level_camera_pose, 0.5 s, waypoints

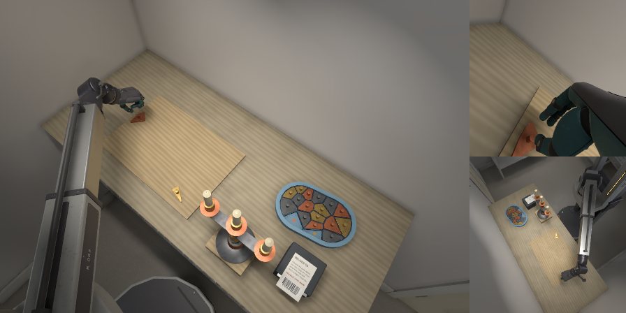R -406 892 730, 0 100 1, 66 0 75, 21, tips 14 29 122, 24 65 123, 7 65 123, -9 31 78, -18 33 70. Base. Camera 971, 1 87 49, 100 -1 0
R398723433500600501566500575021t500500500i500500500m500500500r500500500l500500500 B500500500

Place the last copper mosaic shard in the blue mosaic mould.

R398735432500600501566500575021t500499500
